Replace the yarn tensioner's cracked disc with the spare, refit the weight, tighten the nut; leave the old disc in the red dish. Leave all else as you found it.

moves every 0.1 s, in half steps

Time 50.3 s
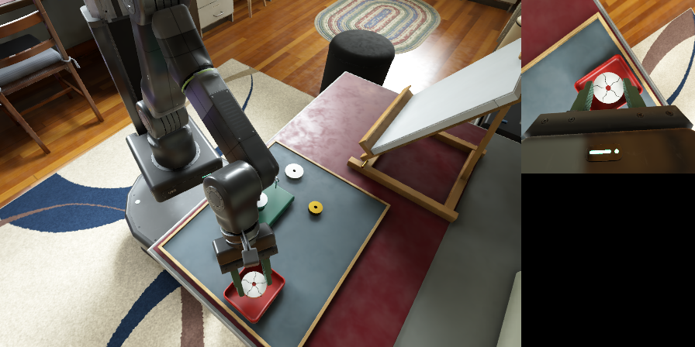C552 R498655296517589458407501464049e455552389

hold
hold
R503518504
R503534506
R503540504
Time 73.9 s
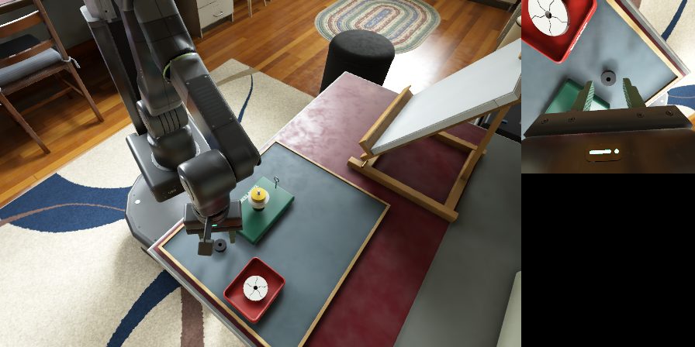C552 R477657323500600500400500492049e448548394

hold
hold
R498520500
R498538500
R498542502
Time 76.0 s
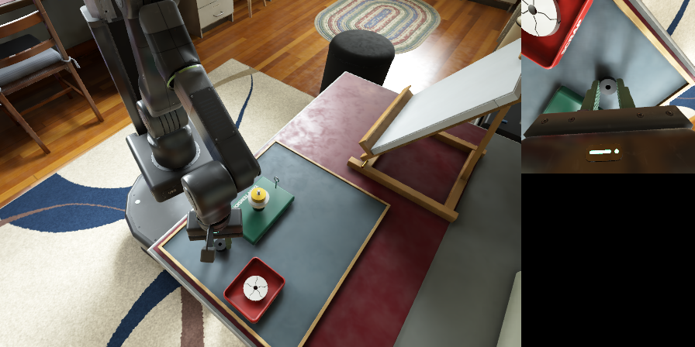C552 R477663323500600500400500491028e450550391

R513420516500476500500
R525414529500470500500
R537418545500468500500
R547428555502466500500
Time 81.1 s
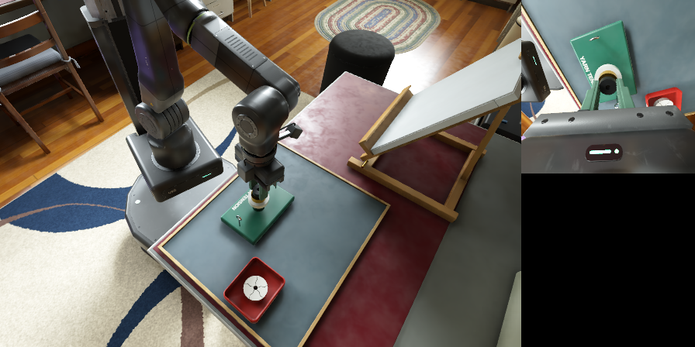C552 R500645347500600500552500415027e445545409

R500504502500616500500
R500504502500614500500
R500504502500602498500
R500504502500586500510
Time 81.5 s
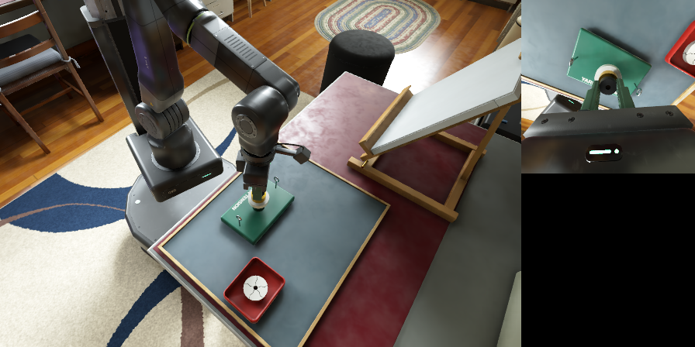C552 R500645348500600500478500402027e445545409

R500504502500556500500
R500504502500526500500
hold
hold
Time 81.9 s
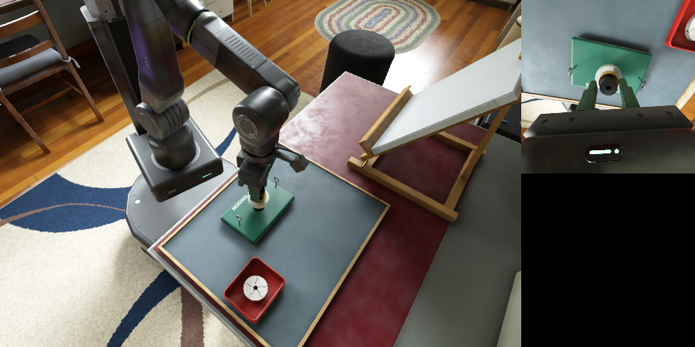C552 R500645348500600500460500408037e446545409

hold
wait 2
R498502500500454500500
R498502500500408500500
R498502500500388500500
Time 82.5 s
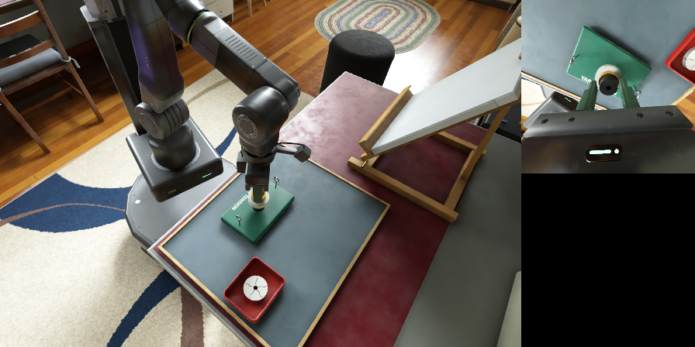C552 R500645348500600500502500400037e446545409

R500502500500388498500
R500500500500386498500
R498500500500386500500
R498502500500386500500
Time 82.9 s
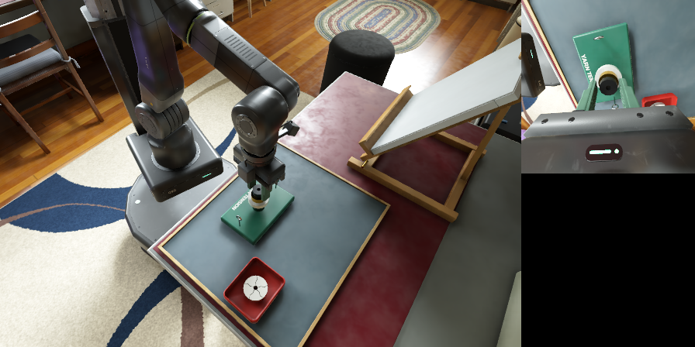C552 R500645348500600500575500434037e445545409

R500502500500386500500
R500502502500386500500
R500502502500386500500
R498502500500386500500
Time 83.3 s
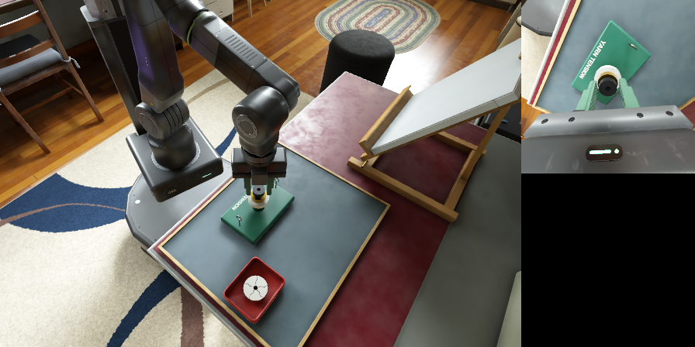C552 R500645348500600500599500512037e445545409

R498500500500386500500
R498500500500388500500
R500502500500388500500
R500502500500386500500
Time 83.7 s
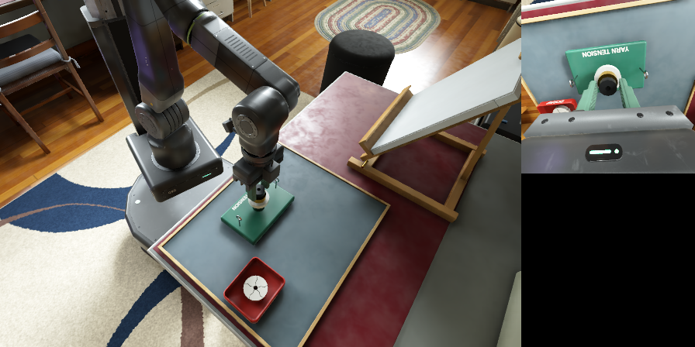C552 R500645348500600500558500581037e446545409

R498502500500386500500
R498500500500386500500
R498502500498386500500
R500502500498386500500
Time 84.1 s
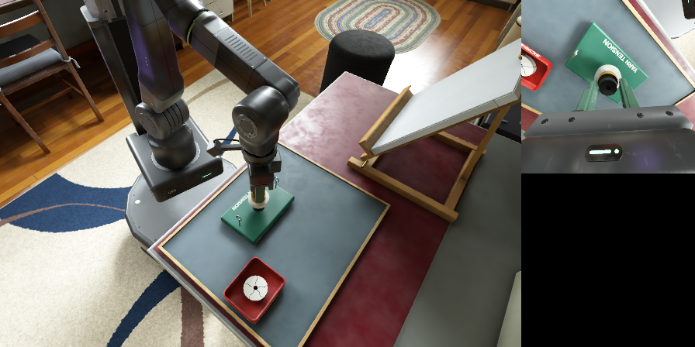C552 R500645348500600500489500599037e445545409

R500502502500386500500
R500500502500386500500
R498500500500386500500
R498502500500386500500
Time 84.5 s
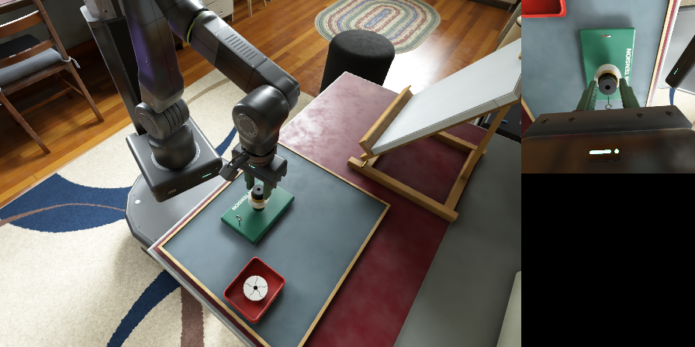C552 R500645348500600500413500550037e445545410

R498502500500386500500
R500502500500386500500
R500500500500388500500
R498502500500396500500
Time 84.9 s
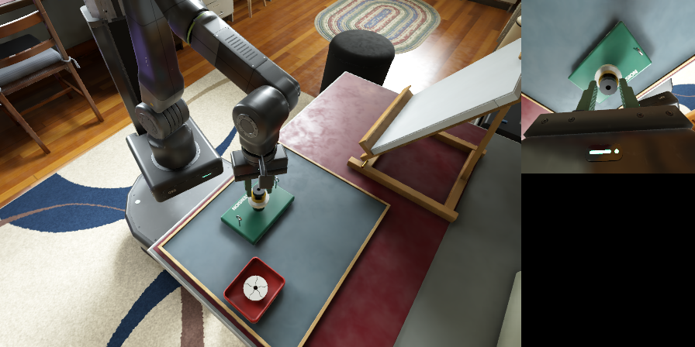C552 R500645348500600500405500470037e445545409

R498502500500408500480
R498502500500440500500
R500502502500474500500
hold
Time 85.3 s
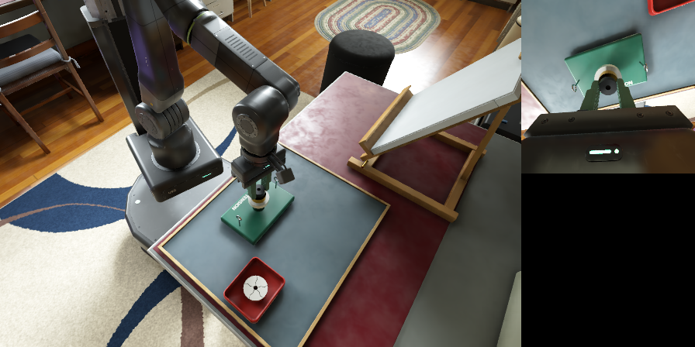C552 R500645348500600500422500438028e445545409

hold
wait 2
R498502500500546500500
R498502500500592500500
R498502500500612500500
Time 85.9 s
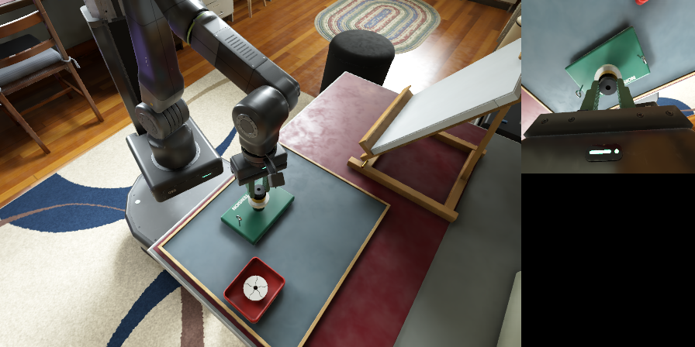C552 R500645348500600500406500466028e445545409

R498502500500614500500
R498502500500614500500
R498502500500614500500
R498502500500614500500
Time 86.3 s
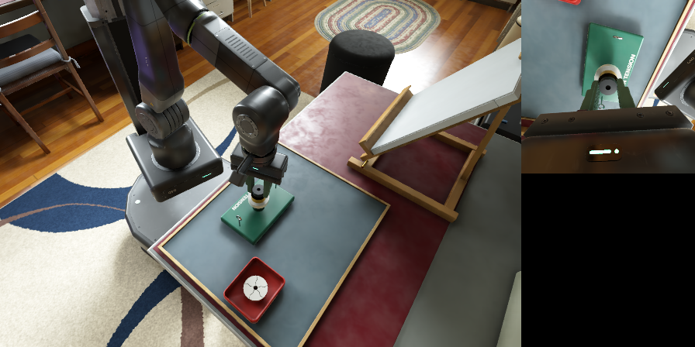C552 R500645348500600500412500547028e446545409

R498502500500614500500
R498502502500614500500
R498502502500614500500
R498502502500614500500
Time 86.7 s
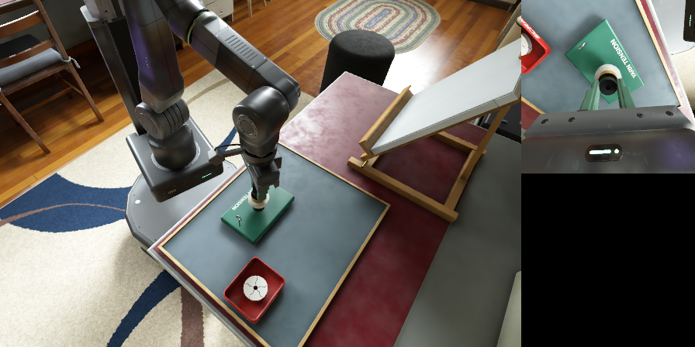C552 R500645348500600500475500597028e446545409

R498502502500614500500
R498502502500614500500
R498502502500614500500
R498502502500614500500
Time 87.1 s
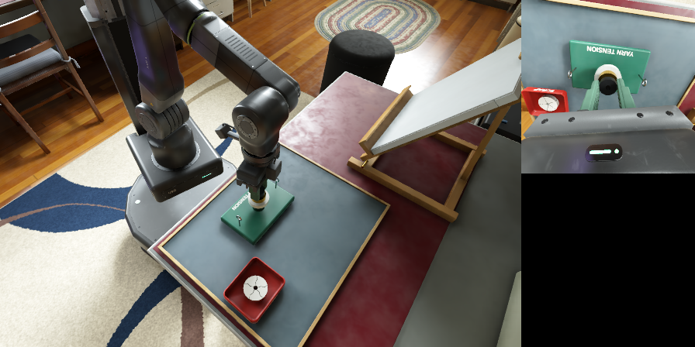C552 R500645348500600500555500583028e446545409

R498502502500614500500
R498502502500614500500
R498502502500612500500
R498502502500612500500
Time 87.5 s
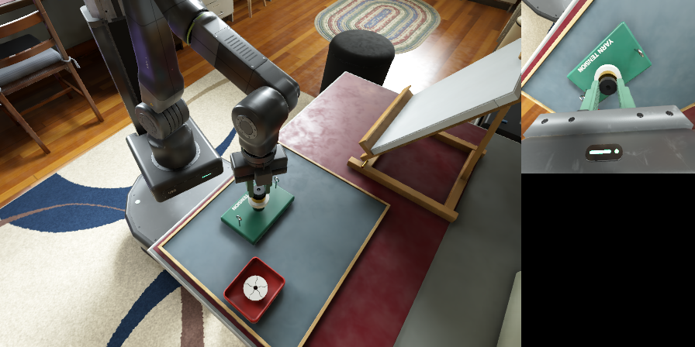C552 R500645347500600500599500515028e445545409

R498502502500614500500
R498502502500614500500
R498502502500614500500
R498502502500614500500
